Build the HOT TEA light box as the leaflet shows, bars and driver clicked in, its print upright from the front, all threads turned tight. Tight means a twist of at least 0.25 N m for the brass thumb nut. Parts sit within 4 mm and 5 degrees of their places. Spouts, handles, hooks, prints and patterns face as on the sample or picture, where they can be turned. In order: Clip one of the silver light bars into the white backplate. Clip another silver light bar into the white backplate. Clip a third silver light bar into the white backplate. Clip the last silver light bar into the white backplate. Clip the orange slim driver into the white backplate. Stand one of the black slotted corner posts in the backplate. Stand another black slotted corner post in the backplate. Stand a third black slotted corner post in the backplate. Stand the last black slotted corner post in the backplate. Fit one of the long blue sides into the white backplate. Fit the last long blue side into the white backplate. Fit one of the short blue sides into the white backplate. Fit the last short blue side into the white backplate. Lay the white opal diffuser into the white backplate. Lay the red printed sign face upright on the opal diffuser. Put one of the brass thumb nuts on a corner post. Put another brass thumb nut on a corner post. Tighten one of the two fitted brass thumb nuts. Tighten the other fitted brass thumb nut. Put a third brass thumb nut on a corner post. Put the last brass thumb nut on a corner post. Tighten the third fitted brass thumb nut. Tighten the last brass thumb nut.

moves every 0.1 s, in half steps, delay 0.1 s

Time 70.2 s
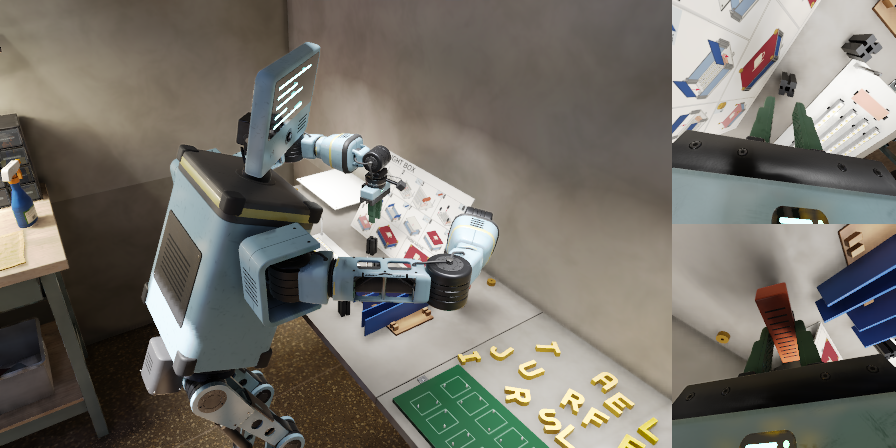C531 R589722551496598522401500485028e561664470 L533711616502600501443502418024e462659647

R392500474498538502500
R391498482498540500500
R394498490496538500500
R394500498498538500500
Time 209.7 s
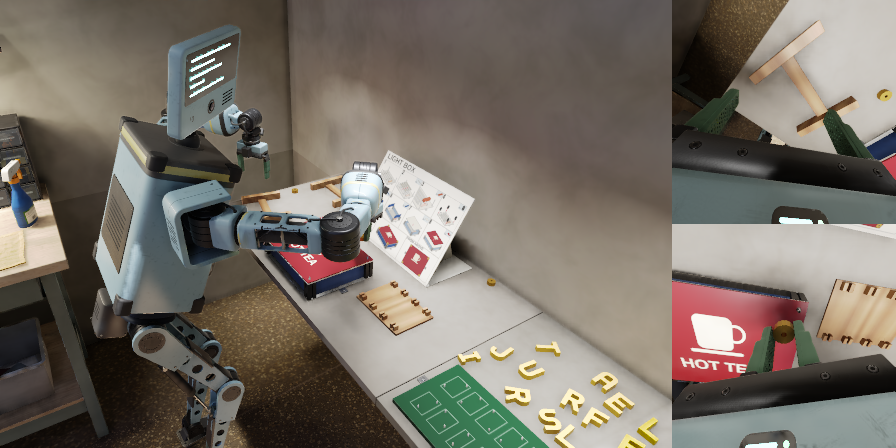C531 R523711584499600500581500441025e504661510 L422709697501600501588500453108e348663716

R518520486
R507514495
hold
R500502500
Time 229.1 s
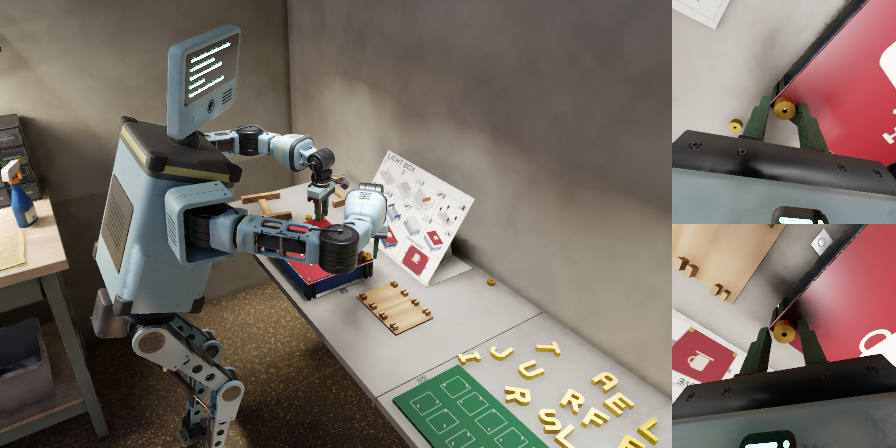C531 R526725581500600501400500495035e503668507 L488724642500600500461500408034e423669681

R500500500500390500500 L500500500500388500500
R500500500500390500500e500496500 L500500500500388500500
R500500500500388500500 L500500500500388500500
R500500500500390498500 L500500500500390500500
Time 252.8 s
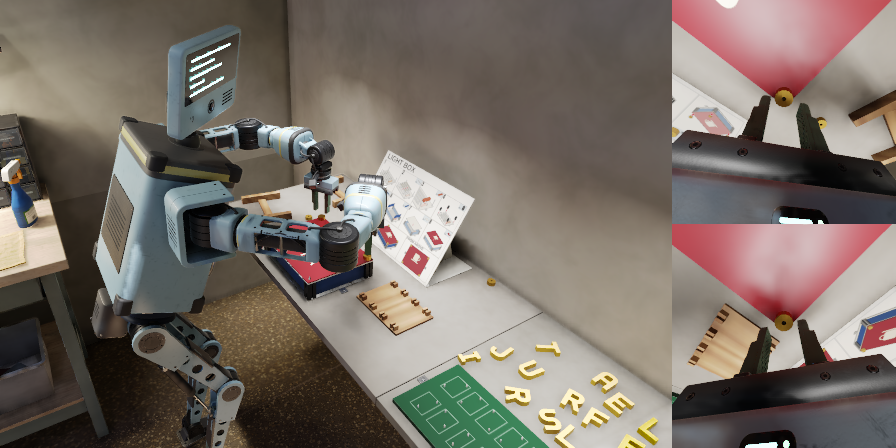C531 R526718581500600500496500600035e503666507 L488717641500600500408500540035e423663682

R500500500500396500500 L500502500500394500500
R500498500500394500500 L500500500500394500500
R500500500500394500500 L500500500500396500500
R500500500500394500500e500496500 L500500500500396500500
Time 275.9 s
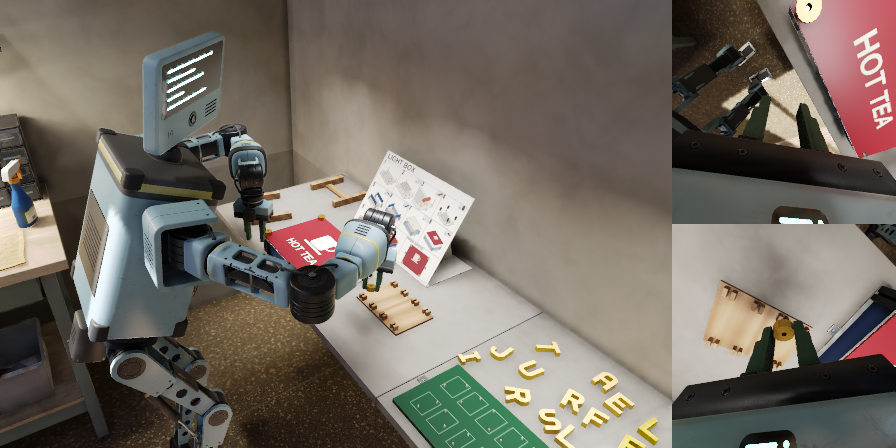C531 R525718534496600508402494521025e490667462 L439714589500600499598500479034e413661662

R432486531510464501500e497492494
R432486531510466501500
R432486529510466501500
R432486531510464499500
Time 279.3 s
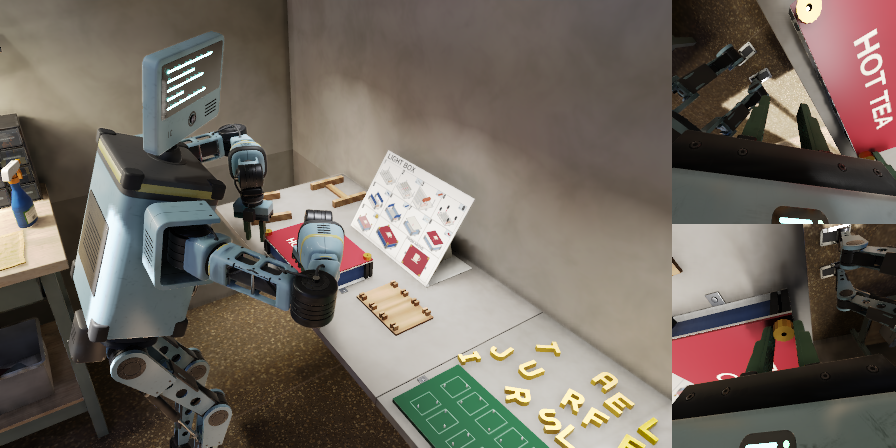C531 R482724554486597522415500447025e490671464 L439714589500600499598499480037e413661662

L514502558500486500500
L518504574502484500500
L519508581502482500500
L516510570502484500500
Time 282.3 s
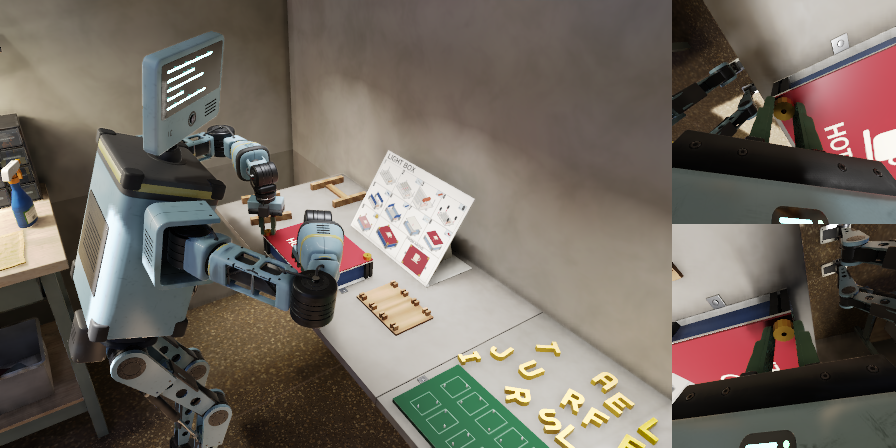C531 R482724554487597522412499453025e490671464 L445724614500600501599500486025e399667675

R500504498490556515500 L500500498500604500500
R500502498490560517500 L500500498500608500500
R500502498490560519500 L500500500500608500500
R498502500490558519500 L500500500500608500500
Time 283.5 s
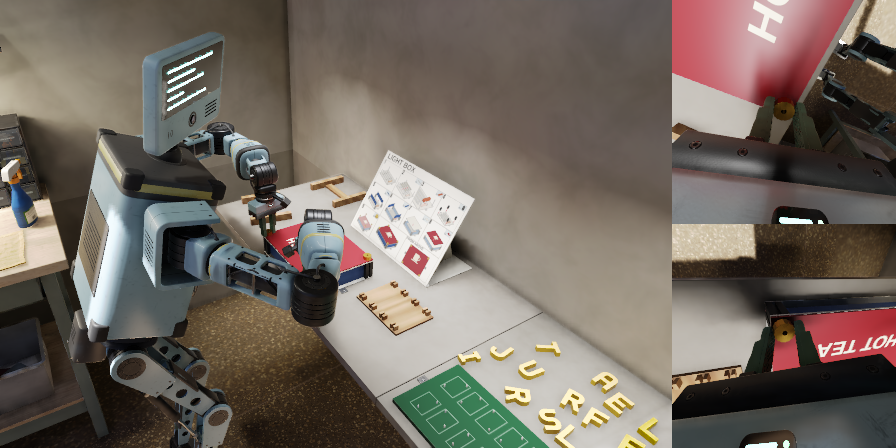C531 R482724554487597520433476570026e491671465 L445724614501600500421500438025e399665675

R496504500494558515500 L500500502500606500500
R496504500494560515500e497496494 L500500502500608500500
R496504502492558515500 L500500502500606500500
R496504502492558517500 L500500502500606500500
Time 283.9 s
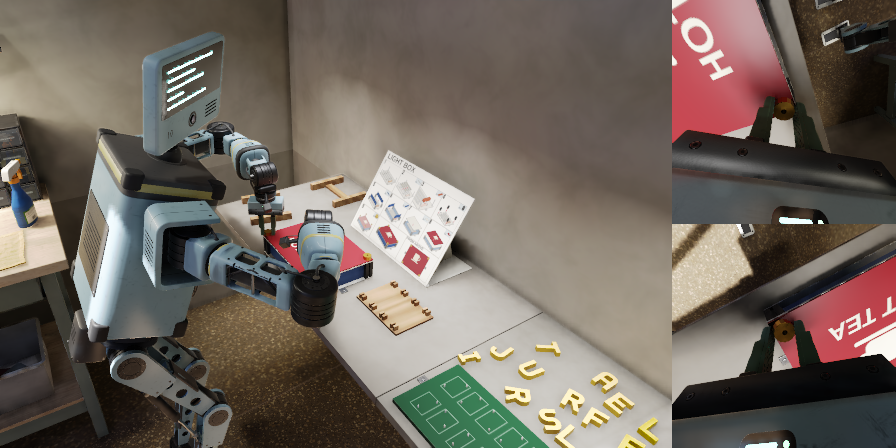C531 R482724553487597522471475592026e491671464 L445724614500600499401500512025e399664675

R496504502492558515500 L502500502500606500500
R496504502492558515500 L502500502500606500500e502492498
R496504502492558515500 L502500502500608500500
R496504502492558515500 L502500502500608500500
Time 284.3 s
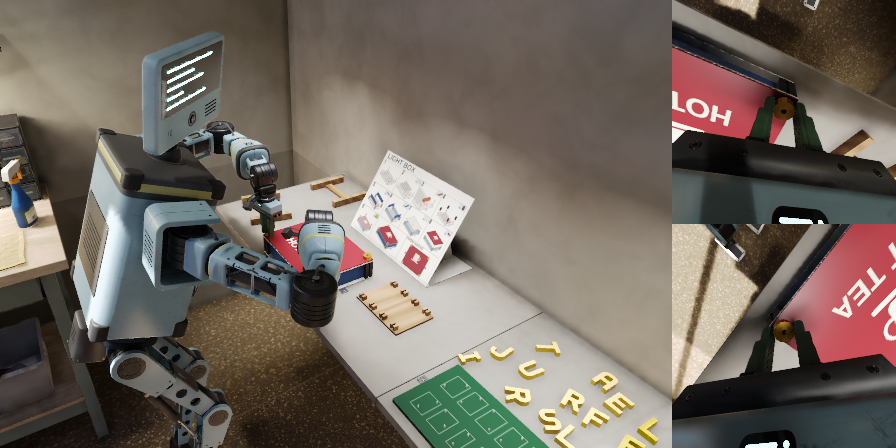C531 R482724553486597522514480597026e490671464 L445724614500600499438500578025e399664675

R496504502492558513500 L502500502500606500500
R496504502492554513500 L502500500500598500500
R498506502495534509500 L502500500500564500500
R498506502497512506500
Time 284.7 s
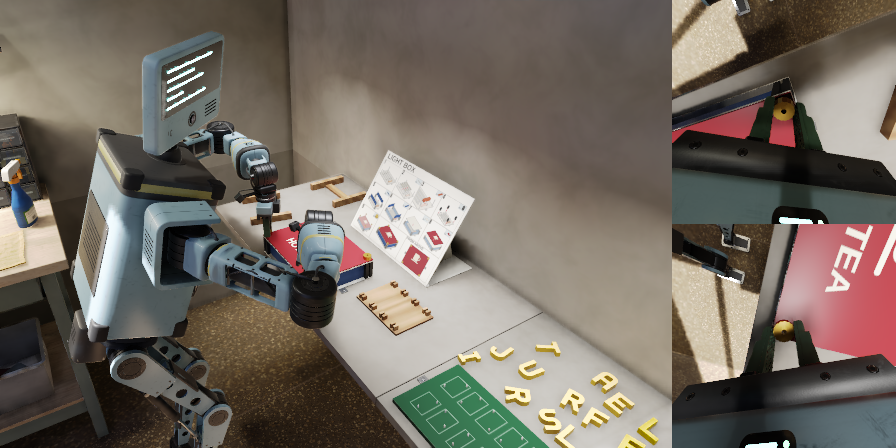C531 R482724553486597522552488585025e490672464 L445724614500600500506500600025e399664675

L502500500500504500500
hold
R498506502500500500500
hold
hold
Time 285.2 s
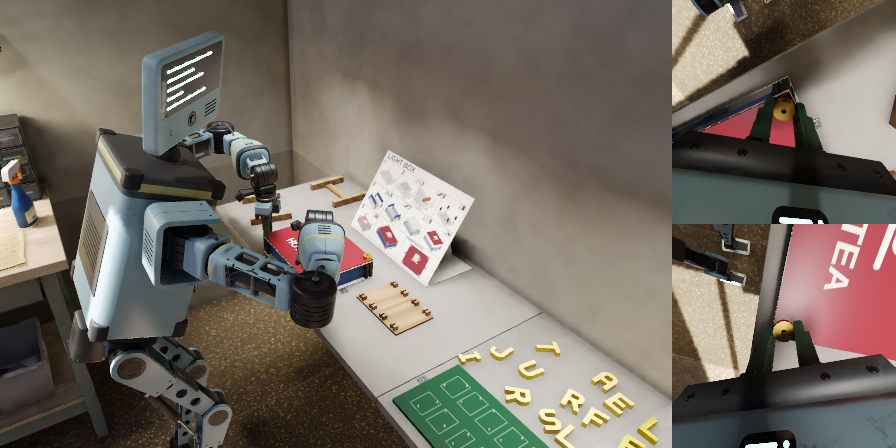C531 R482724553486597522554489584025e490672464 L445724614500600500511500599025e399664675

R498506502500490498510e502496500 L502500500500488500510
R498506502503472494509 L502500500500470500500
R498504504508440487500 L502500500500438500500e502494498
R500500502512410481500 L500500500500408500500
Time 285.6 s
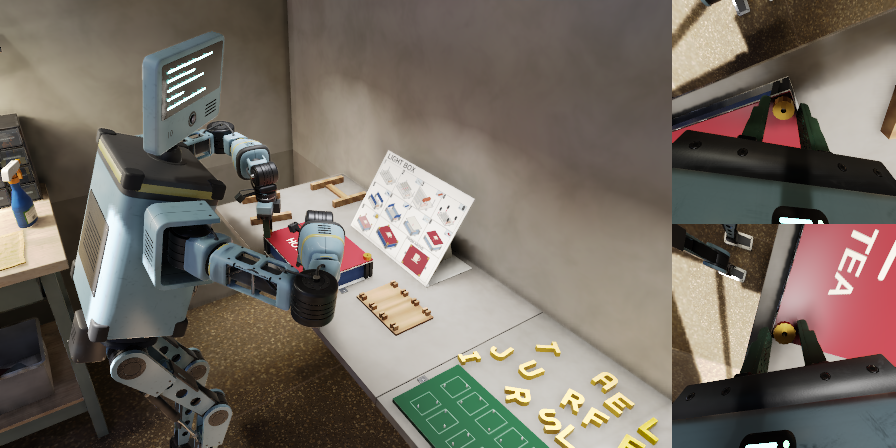C531 R482725554485597521541487590034e491671465 L445724614500600500496500600035e399664675

R500498500513396477500 L500500500500392500500
R500500500513392477500e503496506 L500500500500388500500
R498500500511392477500 L500500500500388500500
R500500500510392479500 L500500500500388500500
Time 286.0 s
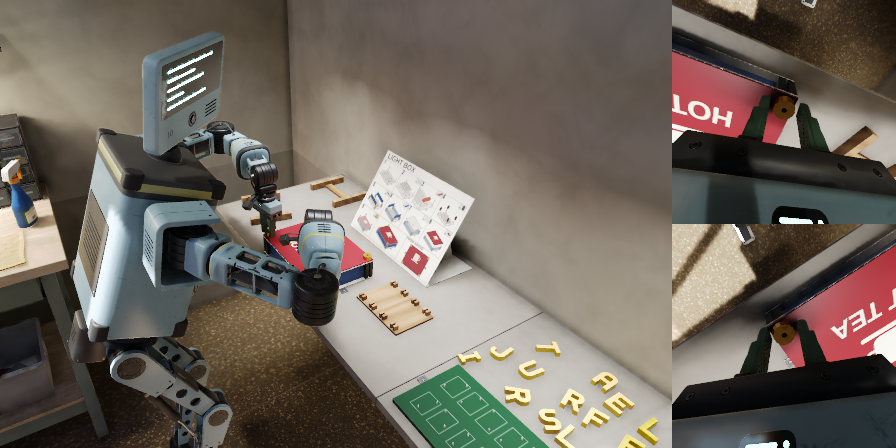C531 R482725554486597519465477591034e491671466 L445724614500600500426500567035e399664675

R500500500510392481500 L498500500500390500500e500498500
R500500500512390481500 L500500500500388500500
R500500500512390481500e503494506 L500500500500388500500
R500500500510392481500 L500500500500390500500
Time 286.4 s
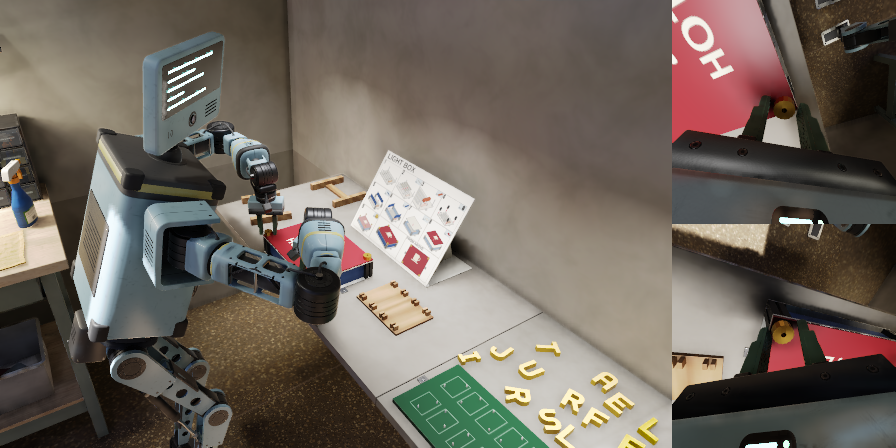C531 R482725554486598516408481535034e492672467 L445724614500600499400500492035e399664675

R500500500510392483500 L500500500500388500500
R498502500510390485500 L500500500500388500500e500500500
R500500500510392485500 L500500500500390500500
R500500500512392485500 L500500500500390500500
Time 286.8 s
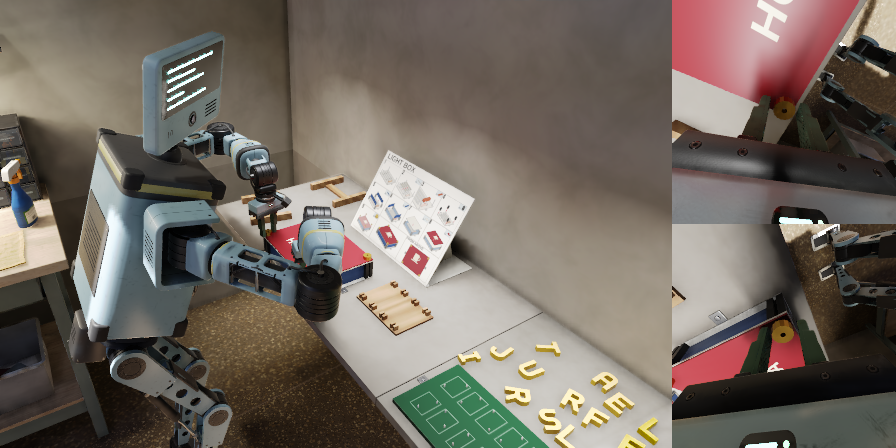C531 R482725554487598513410494457034e493671469 L445724614501600500438500422035e399665675

R498500500512392485500e502496504 L500500500500390500500
R498500500510390485500 L500500500500388500500
R500500500510390487500 L500500500500388500500e502498498
R500502500509390489500 L500500500500388500500
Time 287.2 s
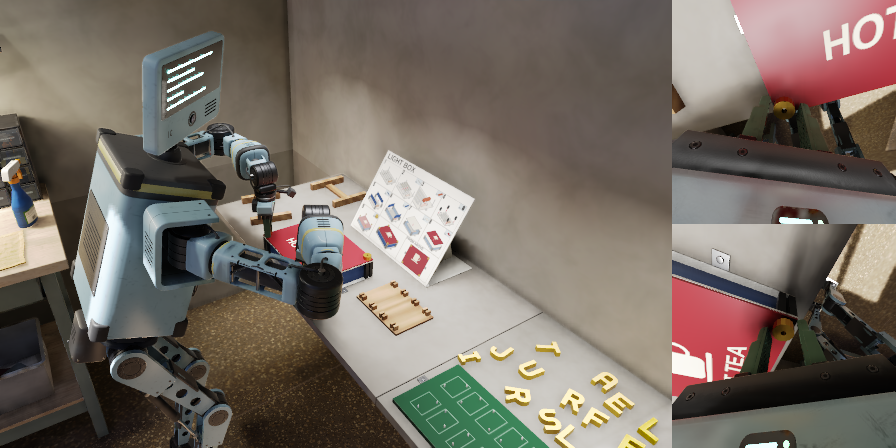C531 R481725554488599511469507405034e493671470 L445724614501600500515500401035e399666675

R500500500509392489500e503496508 L500498498500390500500
R500498500509390489500 L500500498500388500500
R500498502509390489500 L500502500500388500500
R500500500509398491482 L500502500500398500481
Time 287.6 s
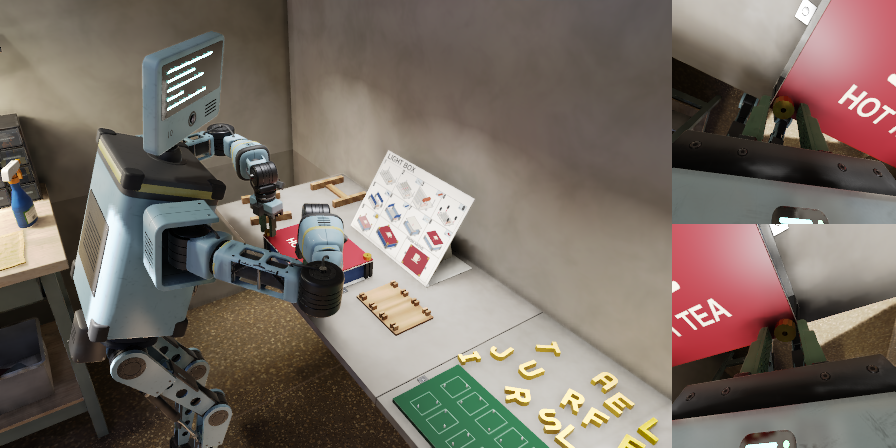C531 R482724554489599508547513413034e494671472 L445724614501600500582499443035e399666675

hold
R498500502500502500500 L500500500500504500500
R495500506494556503500e504494504 L500500500500558500500e502490500
R495500506491594507500 L500500500500594500500
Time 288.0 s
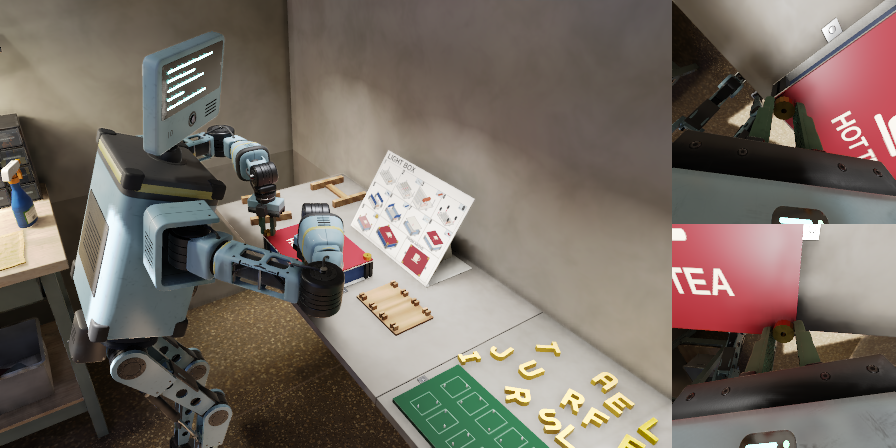C531 R482725553490599506568512427026e494671473 L445724614500600500594500465025e399667675

R495500506491608509500 L500500500500608500500
R496500504491612509500 L500500500500612500500
R496500504489612509500e500498500 L500500500500610500500
R496500504489614509500 L500500500500612500500
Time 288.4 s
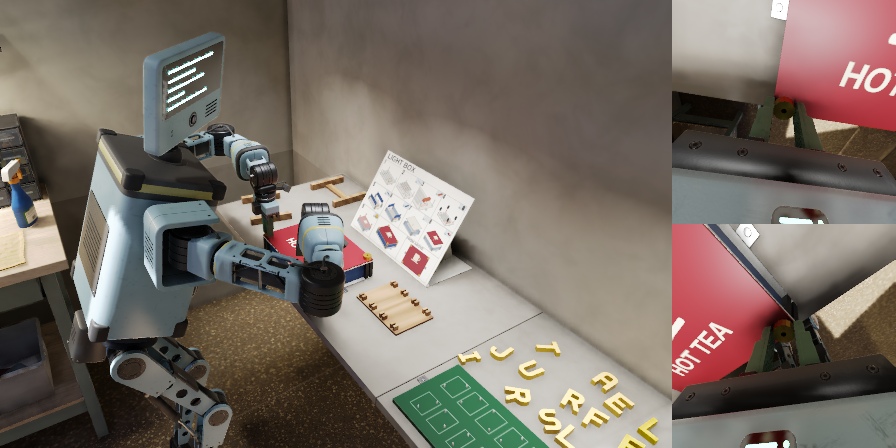C531 R482725553490599507497506400025e494671473 L445724614501600500541500409025e399666675

R496500504489612509500 L500500500500610500500
R496500504489612509500 L500500500500610500500e502492498
R496500502487612511500 L500500500500610500500
R496500502487612511500e502496504 L500500500500612500500
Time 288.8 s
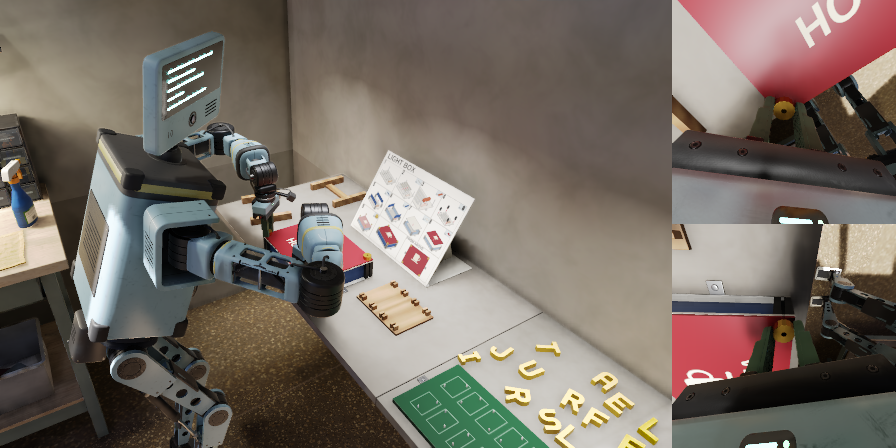C531 R482725554491599508425498434025e494671473 L445724614501600500462500408025e399665675

R496500502486612513500 L500500500500612500500
R496500502488612513500 L500500500500610500500
R494500501488614513500 L500500500500612500500
R494500501488612515500e502498502 L500500500500612500500
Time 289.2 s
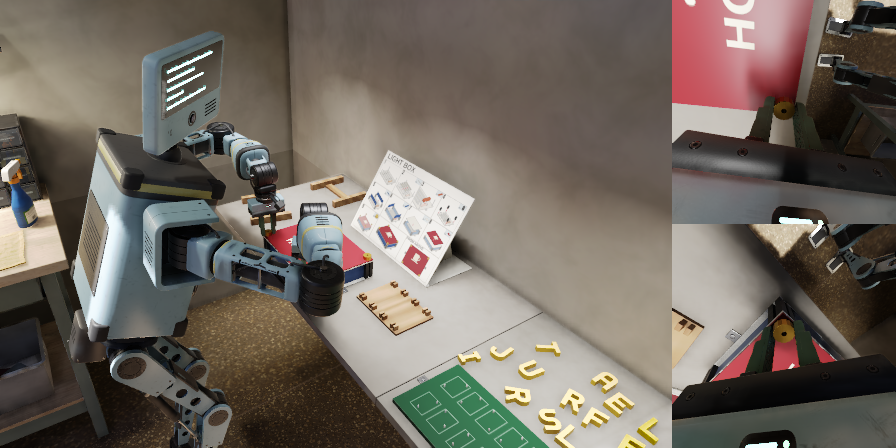C531 R482725554492599507401492509025e494671473 L445724614500600499407500464025e399664675

R494500501490614515500 L500500500500612500500
R494500501490614513500 L500500500500610500500e502492500
R492500501490612513500 L502500500500610500500
R492500501491614511500e498498498 L502500500500612500500
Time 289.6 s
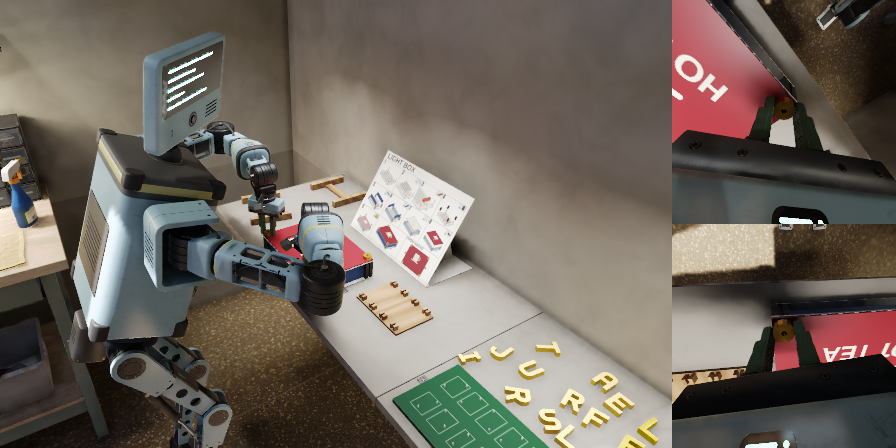C531 R482725554491599506439490579026e494671473 L445724614500600500410500544025e399664675

R492500503491614511500e498496498 L502500500500612500500
R492500503491612511500e500496498 L502500500500612500500
R492500503491612511500 L502500500500612500500
R492500503491606509500 L502500500500604500500
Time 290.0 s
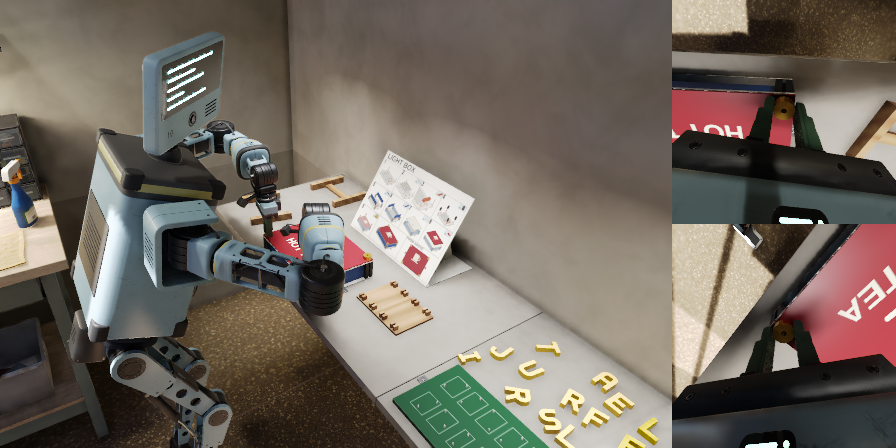C531 R482725553490599506517495598025e494670473 L445724614500600500472500596025e399663675

R494500503493566507500 L502500500500564500500
R494500503498526504500 L502500500500526500500
hold
hold
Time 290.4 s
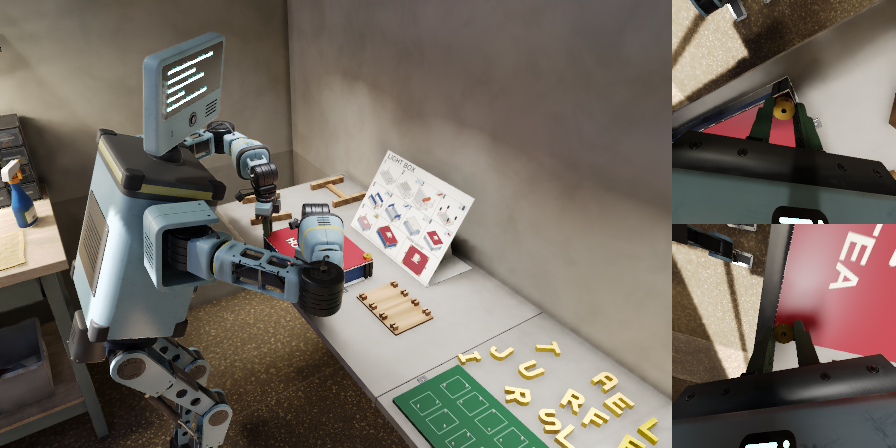C531 R482725553490599507553499585025e494671473 L445724614500600500511500599025e399663675

R494500503502490502510 L502500500500486500510
R494500503502472500500 L502500500500470498509
R496500502504440496500 L500500500500436500500e500494500
R500500500509408493500 L500500500500406500500
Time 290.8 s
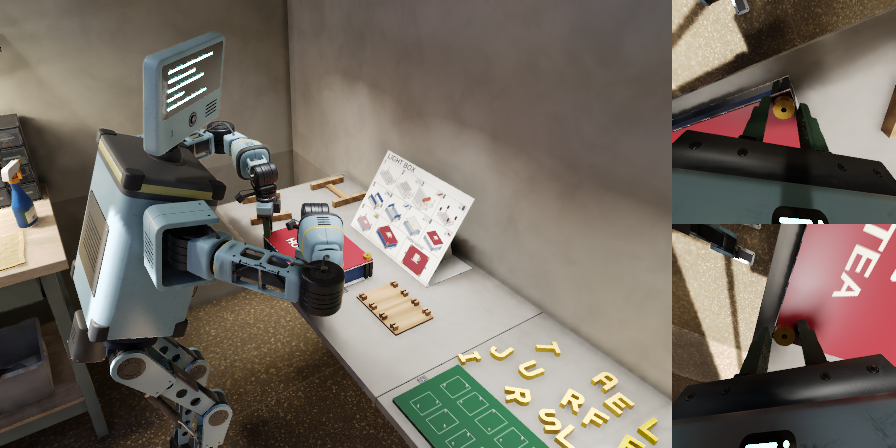C531 R481725554490599506540498592035e494671473 L445724614500600500496500600034e399664675

R502500500511390491500e500496502 L500498500500392500500
R502500500509388491500 L500500500500390500500
R500498500509388491500 L500500500500388500500
R500502500507388493500 L500502500500388500500
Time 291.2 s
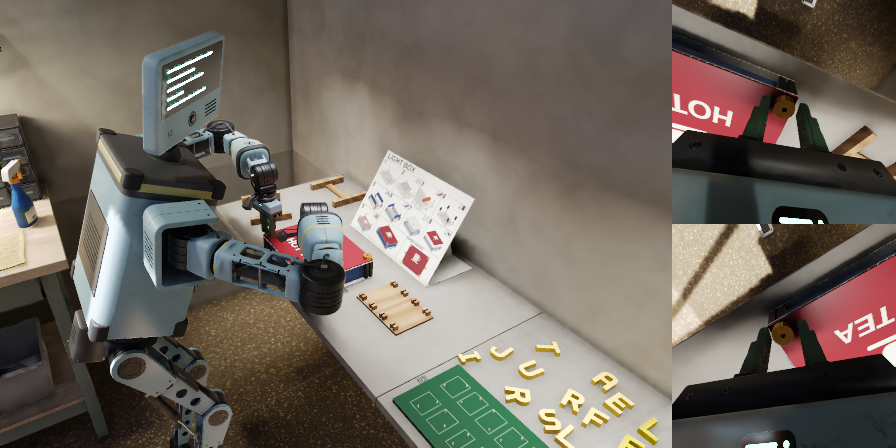C531 R482725554491599506463491593035e494671473 L445724614500600500426500568034e399663675

R502500498507388493500e502494504 L500500500500388500500
R502500500507386493500 L500500500500388500500
R500498500507386493500 L500500500500388500500e500496500
R498502500507388493500 L500500500500390500500
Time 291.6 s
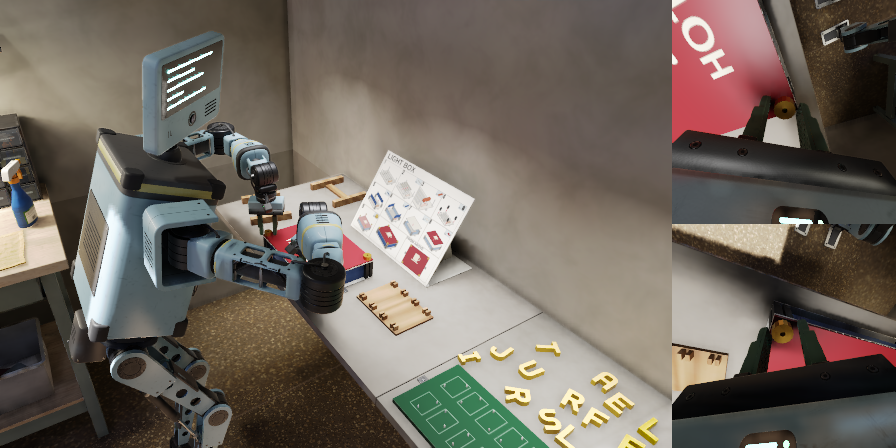C531 R482725554492600505407491535035e495670474 L445724614500600500400500492034e399665675

R500500498507388493500 L500500500500388500500
R502500498505386493500e502494502 L500500500500388500500
R502500500505388494500 L500500500500388500500
R500500500505388494500 L500500500500388500500
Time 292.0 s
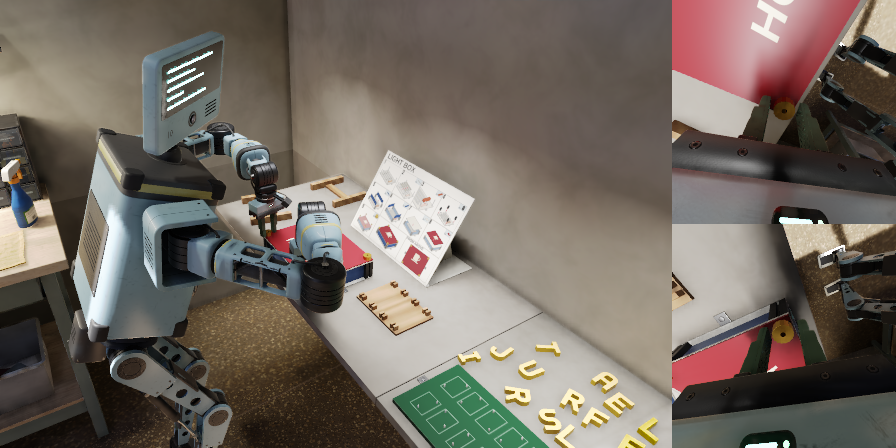C531 R482725553495600503411497454035e495670475 L445724614500600499438500422034e399665675

R500500500505386494500 L500500500500388500500e500498500
R500500500503386494500 L500500500502388500500
R502500500503388494500e502492504 L500500500502390500500
R502500500503388494500 L500500500500390500500
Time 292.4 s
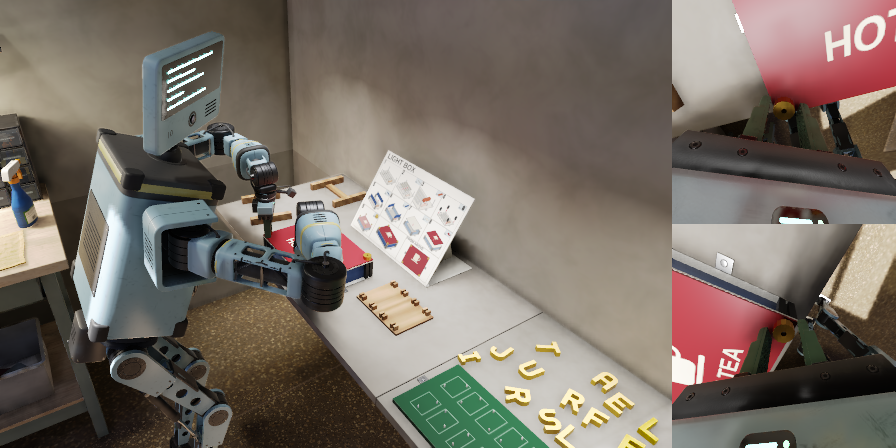C531 R482725553496600502474501403035e495670476 L445724614500600500515500401034e399665675

R500498500502388496500 L500500500500388500500
R498502500500388496500 L500502500500390500500
R500500500500386496500e502494502 L500500500500388500500e502500500
R500500498500396498481 L500500500500398500482
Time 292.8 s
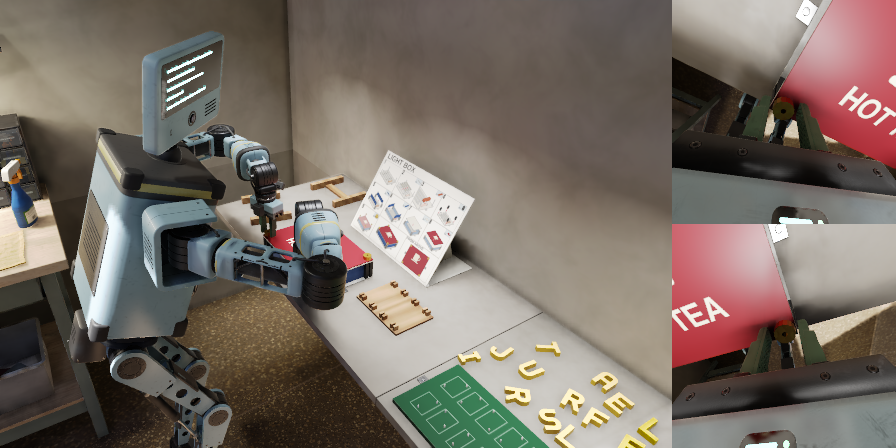C531 R482725554498600501554502416035e496669476 L445724614500600500583500444034e399667675

hold
R500500500500502500500 L500498500500502500500
R500500502500556500500 L500500500500556500500
R500500502500592500500 L500500500500592500500
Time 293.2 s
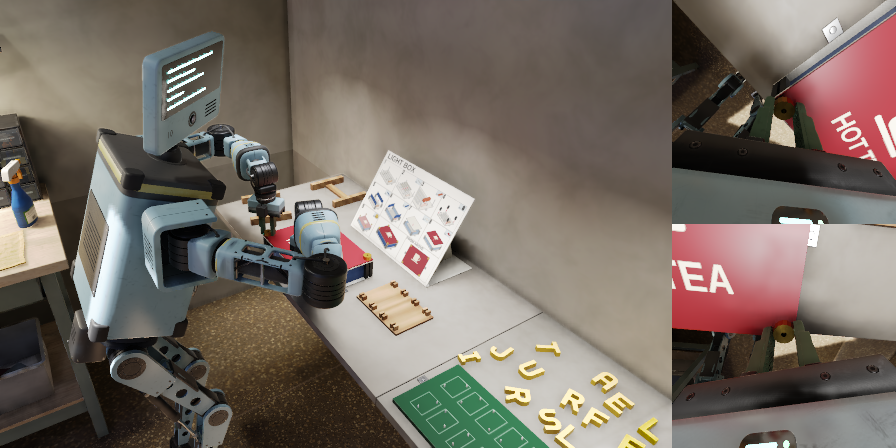C531 R482725553499600501574501432025e496669477 L445724614500600500594500466025e399666675

R500500502500610500500e500498500 L500500500500610500500
R500500500498612500500 L500500500500612500500
R500500500498612502500 L500500500500612500500
R500500500498612502500 L500500500500612500500e500490500
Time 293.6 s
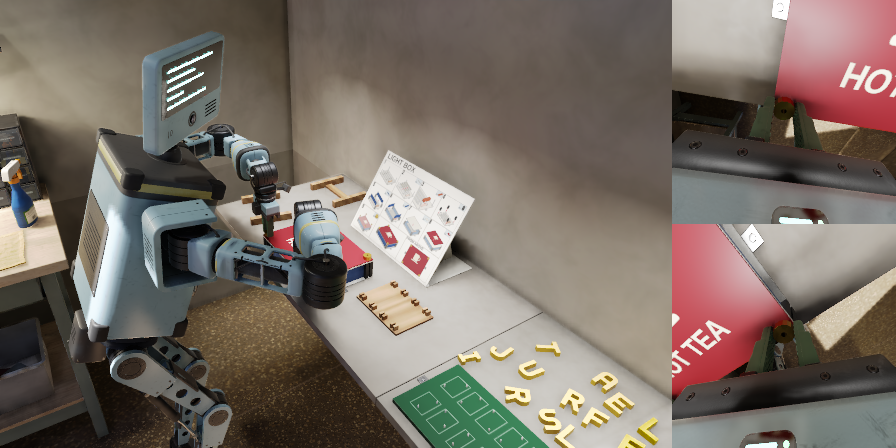C531 R482725553499600501505501400025e496669476 L445724614500600500542500409025e399666675

R500500500498612502500 L500500500500612500500
R500500500498610502500e502496502 L500500500500610500500
R500500500498610502500 L500500500500610500500
R500500500498610502500 L500500500500610500500
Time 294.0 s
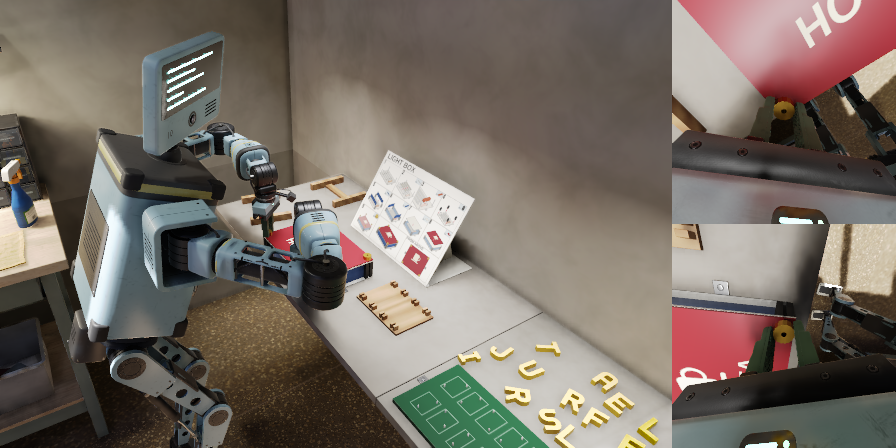C531 R482725553499600502430501429025e496669476 L445724614500600500462500407025e399665675

R500500500498610504500 L500500500500610500500e498492502
R500500500498612504500 L500500500500612500500
R500500500498612504500 L500500502500612500500
R500500500498612504500 L500500502500612500500
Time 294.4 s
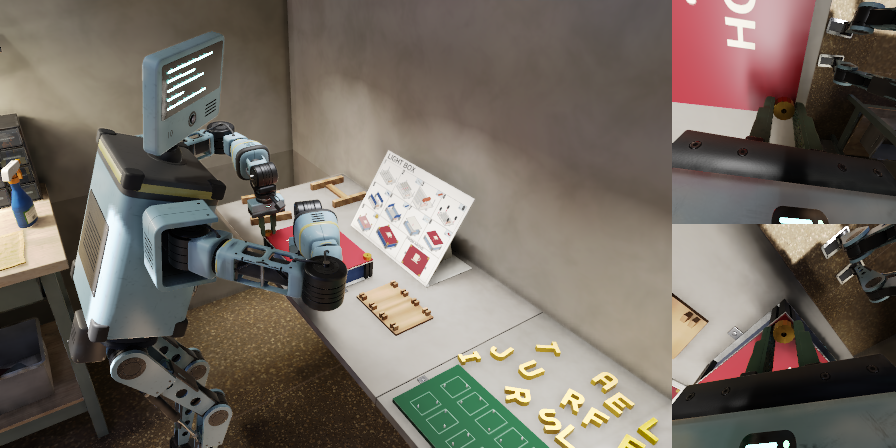C531 R482725553499600501400499502025e496670476 L445724614501600500407500464025e399664675

R500500500500610502500e500500500 L500500502500610500500
R498500500500610502500 L500500502500610500500
R498500500500612502500 L502500502500612500500e502492496
R498500500500610502500 L502500502500612500500
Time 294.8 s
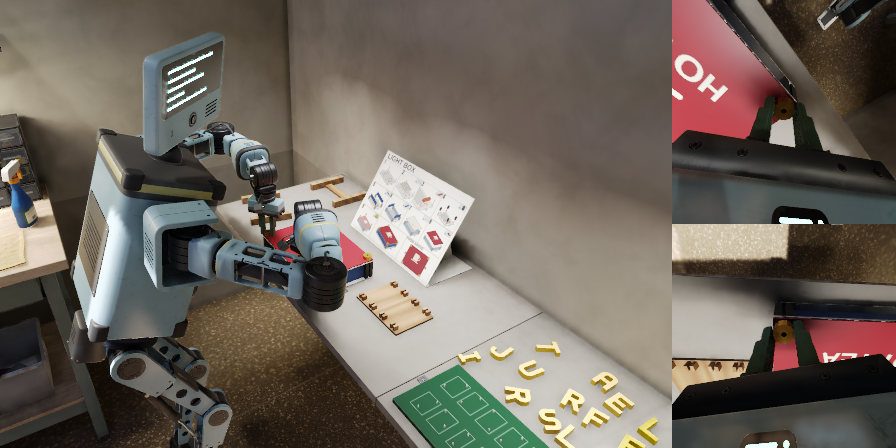C531 R482725553499600501433499575025e496671477 L445724614500600500410501544025e399664675

R498500500500610504500 L502500502500610500500
R498500500500612504500 L502500502500612500500
R498500500500612502500e500500498 L502500500500612500500
R498500500500604502500 L502500500500604500500
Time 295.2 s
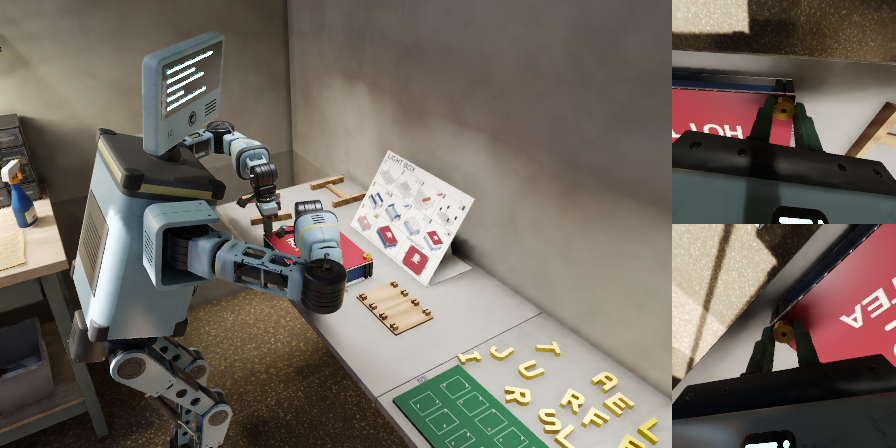C531 R482725553499600501509499600025e495672476 L445724614500600500471501596025e399664675

R498500500500566502500 L502500500500564500500
L502500500500526500500
hold
hold
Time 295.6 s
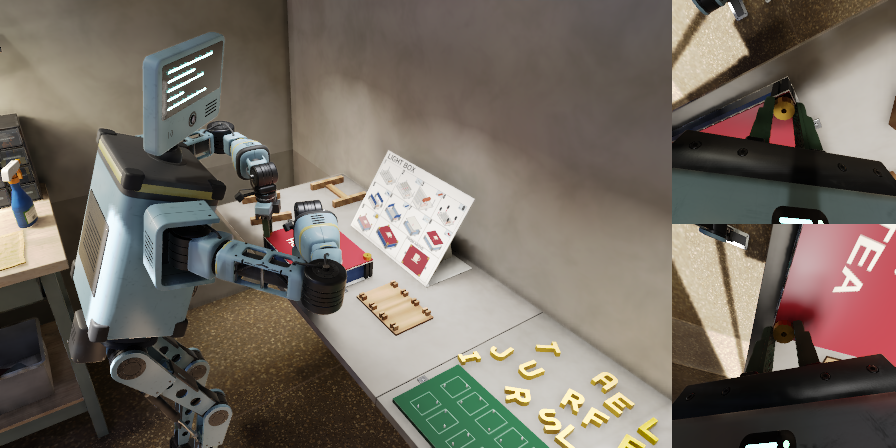C531 R482725553499600501546499589025e495672476 L445724614500600500510500599025e399664675

R498500502500488502510 L502500500500486500510
R498500502500470502509 L502500500500470500500e502492498
R500500500500436500500 L502500500500438500500
R502500500500406498500e502490500 L500500500500406500500
